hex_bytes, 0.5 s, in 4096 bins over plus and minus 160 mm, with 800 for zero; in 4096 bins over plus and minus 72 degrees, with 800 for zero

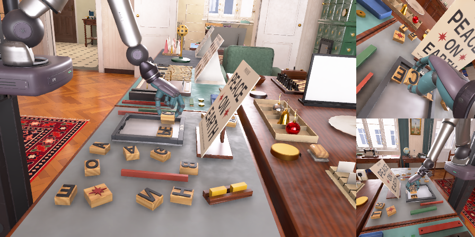R -17 369 1010, 0 100 0, 100 0 -5, 47, tips 15 16 124, 24 77 126, 6 77 125, -10 43 56, -22 42 51. Base. Camera 434, 2 36 93, 100 -5 0

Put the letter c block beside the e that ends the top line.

7FC7EE92B7F4813810ABC800800800800800800800800800800800800800800800800800800
